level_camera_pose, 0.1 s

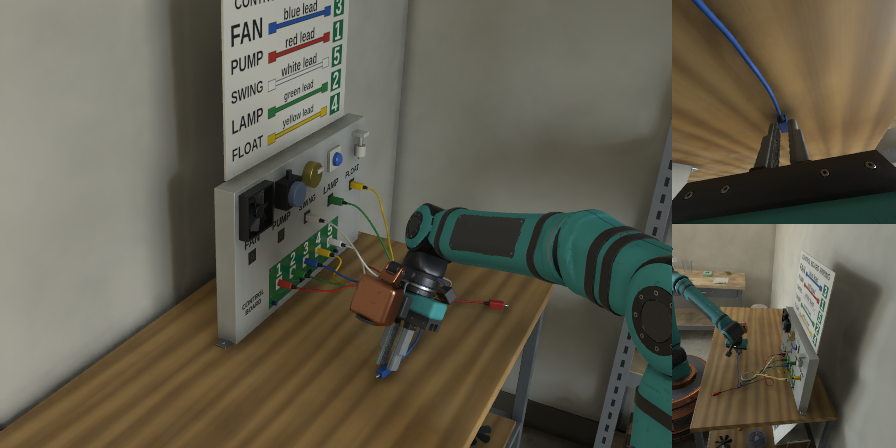R 118 753 1065, -32 87 -39, 77 -1 -64, 13. Base. Camera 778, 2 43 90, 100 -4 0
R530688516468587461577499436013 B500500500

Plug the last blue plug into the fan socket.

R530689516462580454576500435011
